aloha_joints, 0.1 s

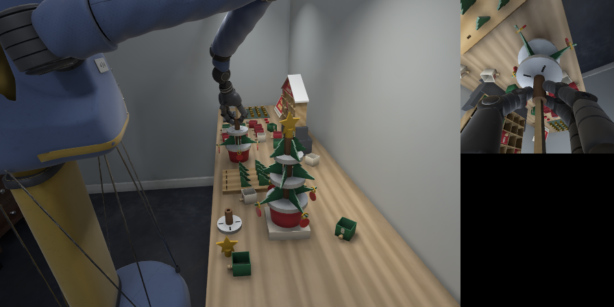R joints 103 8 -115 115 -50 -19 58, 648 203 215, 29 31 -90, -70 71 2, 15, tips 0 -17 176, 15 19 178, -15 20 178. Torso joints 795. Base. Camera 356 -969 611, 19 88 -43, 97 -23 -6
[1.806, 0.142, -2.011, 2.014, -0.866, -0.337, 1.017, 0.10, 0.000, -0.017, 0.176, 0.015, 0.019, 0.178, -0.015, 0.020, 0.178, 0.795, 0.000, 0.000, 0.000]

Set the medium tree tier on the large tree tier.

[1.806, 0.143, -2.011, 2.015, -0.866, -0.336, 1.017, 0.01, 0.000, -0.018, 0.176, 0.015, 0.020, 0.178, -0.015, 0.021, 0.178, 0.795, 0.000, 0.000, 0.000]
